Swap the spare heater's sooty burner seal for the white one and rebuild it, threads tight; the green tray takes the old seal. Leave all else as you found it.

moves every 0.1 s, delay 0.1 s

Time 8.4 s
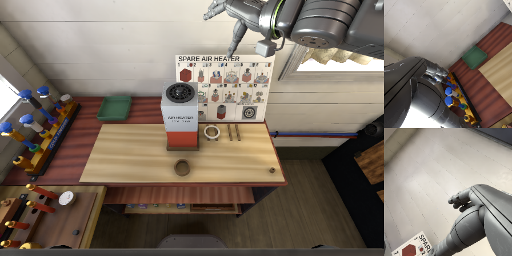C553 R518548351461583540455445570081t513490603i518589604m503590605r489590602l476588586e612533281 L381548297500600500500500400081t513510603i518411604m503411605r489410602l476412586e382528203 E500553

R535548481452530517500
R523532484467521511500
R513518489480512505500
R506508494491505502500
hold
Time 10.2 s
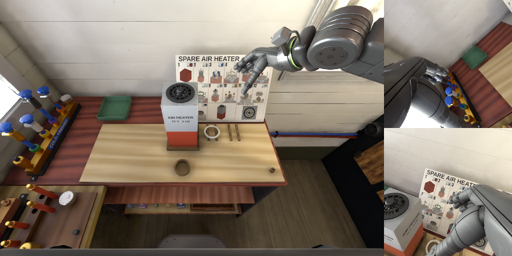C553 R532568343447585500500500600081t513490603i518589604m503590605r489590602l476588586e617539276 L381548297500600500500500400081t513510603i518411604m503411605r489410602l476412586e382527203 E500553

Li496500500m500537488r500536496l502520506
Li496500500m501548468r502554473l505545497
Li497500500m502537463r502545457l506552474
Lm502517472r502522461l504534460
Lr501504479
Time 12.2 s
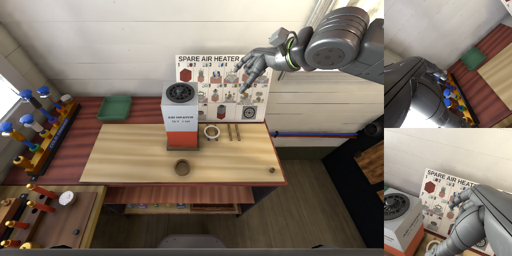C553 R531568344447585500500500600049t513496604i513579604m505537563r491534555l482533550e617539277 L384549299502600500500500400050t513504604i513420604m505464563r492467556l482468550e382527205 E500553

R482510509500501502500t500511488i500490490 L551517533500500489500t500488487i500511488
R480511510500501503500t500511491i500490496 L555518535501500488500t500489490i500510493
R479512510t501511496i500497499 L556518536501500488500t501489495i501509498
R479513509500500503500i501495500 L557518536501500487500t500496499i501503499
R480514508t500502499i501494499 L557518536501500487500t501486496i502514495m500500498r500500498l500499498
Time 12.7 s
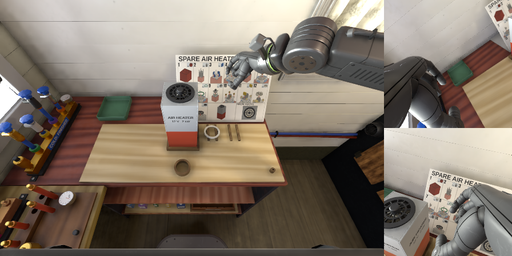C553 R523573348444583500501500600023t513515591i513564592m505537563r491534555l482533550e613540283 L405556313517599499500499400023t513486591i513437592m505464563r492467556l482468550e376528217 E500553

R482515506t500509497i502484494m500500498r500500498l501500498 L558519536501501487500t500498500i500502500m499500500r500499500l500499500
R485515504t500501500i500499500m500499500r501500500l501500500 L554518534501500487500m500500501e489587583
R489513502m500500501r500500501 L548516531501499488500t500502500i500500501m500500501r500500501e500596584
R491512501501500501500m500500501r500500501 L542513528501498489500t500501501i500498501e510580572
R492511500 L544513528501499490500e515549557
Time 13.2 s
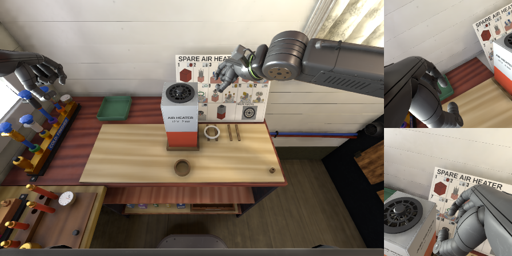C553 R517579350443582500500500600016t514519590i514559591m505536563r492534555l482533550e608542288 L426564327533594499499499400016t514481590i514441591m505464563r492466555l482467550e371551245 E500553

R493512498 L551515530501500489500e518528551
R493512498 L556516533501500488500t500501500e518517546
R493512499 L557518536501500488500e520510545
R494511500 L556519536500500488500e522511543
R495509499 L553519534500500489500e525516541
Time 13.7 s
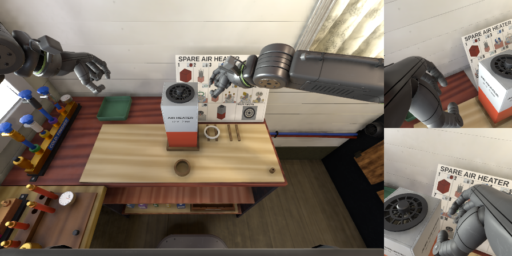C553 R513584350443582500500500600018t514518591i514561592m505537563r492534555l482533550e606544291 L447570340547588500500500400018t514482591i514439592m505464563r492466556l482467550e377565266 E500553

R495508499 L548522528501500490500e525520534
R496507498500500500500 L543526520501500492500
R497505498 L534529512
L526529505
L519526501
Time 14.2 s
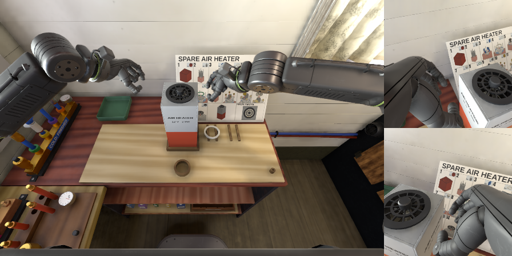C553 R511587350443582500500500600018t514518591i514561592m505537563r492534555l482533550e604546292 L465580350557582499500500400018t514482591i514439592m505464563r492466556l482467550e387572279 E500553

L514522499
L509515499
R500500499 L505508499
hold
hold
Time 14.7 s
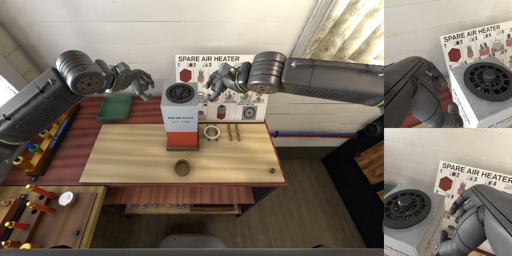C553 R511587350443582500500500600018t514518591i514561592m505537563r492534555l482533550e604546292 L470587350557582500500500400018t514482591i514439592m505464563r492466556l482467550e389577281 E500553

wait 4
L500499498
hold
hold
hold
R496509498 L504510499
R491519498 L507521499
R489526498 L509527499
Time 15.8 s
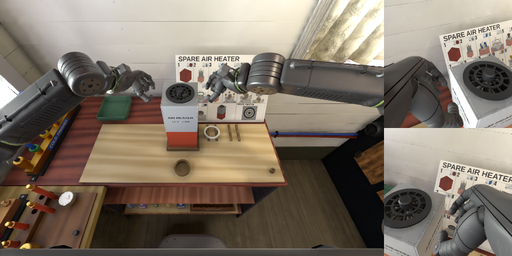C553 R511588350443582500500500600018t514518591i514561592m505537563r492534555l482533550e604546293 L470588350557582500500500400018t514482591i514439592m505464563r492466556l482467550e389577281 E500553

R489525498 L509525499
R490518498 L509518499
R491511498 L510511498
R491505498 L510505498
R490502499 L511501499
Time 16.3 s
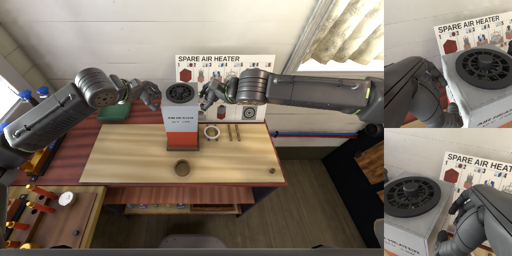C553 R506597350443582500500500600018t514518591i514561592m505537563r492534555l482533550e601552295 L474597350557582500500500400018t514482591i514439592m505464563r492466556l482467550e392582280 E500553

R490500499 L510500499
R491500499 L510499499
R491498499 L510498499
R491496499t502500501 L509496499
R491493498t503499501 L509493499t503500501i500500501
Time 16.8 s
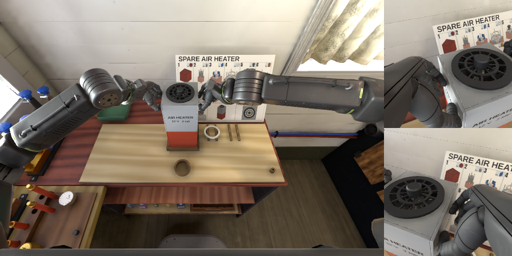C553 R505597350443582501502500600018t512519590i514561591m505537563r492534555l482533550e599552297 L476597350557582500501500400018t512482590i514439591m505464563r492466556l482467550e393583282 E500553

R491491497 L509490498
R491488496t504499501i500500502 L509488497
R491487496 L509487496t504501501
R492484497t505499502e494488504 L509485497i500501502
R492483497t505498502 L509484497t505501502
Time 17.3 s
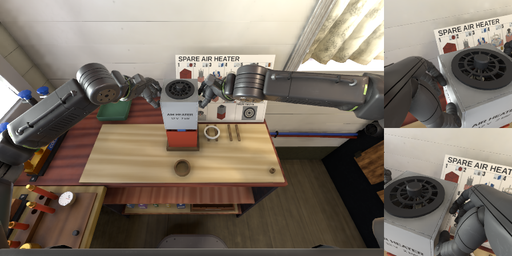C553 R505593350443582501502500600017t512519590i514561590m505537563r492534555l482533550e599551297 L476593350557582501502500400018t512481590i514439590m505464563r492466556l482467550e393582282 E500553

R492487496t506498502i500499503 L509488497
Li500501502
Lt506501502
Rt507498501 Li500501502
R491499497i500501502 Lt507502502
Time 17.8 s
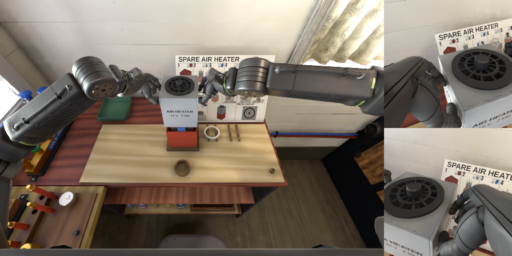C553 R505590350443582501502500600018t512518590i514560591m505537563r492534555l482533550e600548296 L475590350557582501501500400018t512481590i514439591m505464563r492466556l482467550e393580283 E500553

L510499497
R491492497 L510491497t507502502
R491478496t508498502 L510478496t508502502
R491461496501497500500 L510462496501501500500e505483516
R491447496 L510448495502501500500e503468519
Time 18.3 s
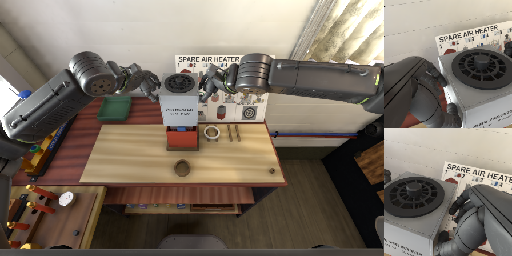C553 R505586350443582501502500600018t512518590i514560591m505537563r492534555l482533550e600547296 L475586350557582501501500400018t512482590i514440592m505464563r492466556l482467550e393579284 E500553

R486440496502497500500 L505441495e496455515
R477439495t509498502 L496439495502501500500t509502502i500500502e492450508
R463448495502498500500i500502503 L482448495e486456496
R447463495t510498502 L466463496e480470483
R434478496i500502502 L453479496t509501502
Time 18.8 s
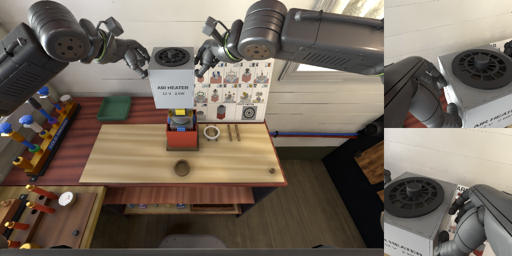C553 R500564350443582502501498600017t512518590i514560592m505537563r492534555l482533550e597536297 L470564350557582503502502400018t513482590i514440592m505464563r492466556l482467550e390563287 E500553

R426490496e439485527 L446491496i500499501
R424499494t511498502 L443500495t509501502
R425507491 L445508492
R429515487i500502502 L448516489
R433524483t512498502e438507516 L452524485t510502502
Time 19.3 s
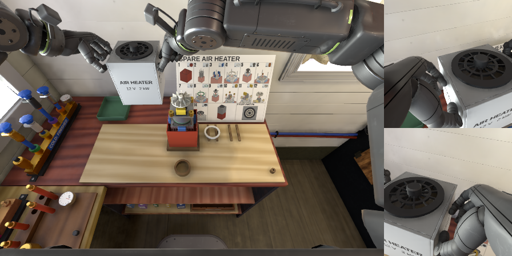C553 R476562350443582502500498600017t512518590i514560592m505537563r492534555l482533550e577530306 L446562349557582503502502400018t513481590i514439591m505464563r492466556l482467550e379558271 E500553

R436531480e440511513 L455531482
R439536478t513497502e441515510 L458536480t510503502
R440538476i500503501e442518507 L460539479
R442540476 L461540478
R443540476t514497502e442532503 L462541479t510503502
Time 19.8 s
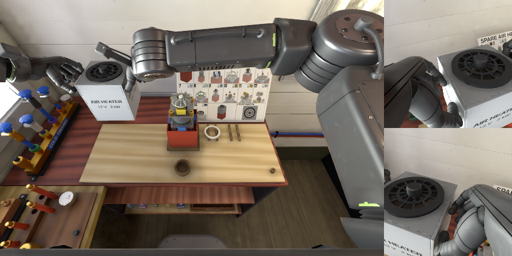C553 R454575344443582502500498600017t512518590i514561592m505537563r492534555l482533550e557534311 L424574343558582503502502400018t513482590i514439591m505464563r492466556l482467550e372554251 E500553

R445543477e446548501 L464544479
R449546478t515497502e449562497 L468548480e500488484
R455552479e455563493 L474553482
R462556481e459564488 L480558484t510503502
R468559483t516497503e466562484 L487561485t511503502
